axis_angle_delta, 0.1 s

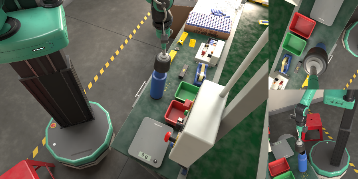R 193 575 337, 3 16 -99, -24 -96 -16, 0. Camera 687 294 908, -54 15 -83, 29 96 -1

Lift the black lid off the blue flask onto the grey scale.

position: 4.7 -2.4 0.1; rotation: 0.01 -0.01 -1.00 6.5
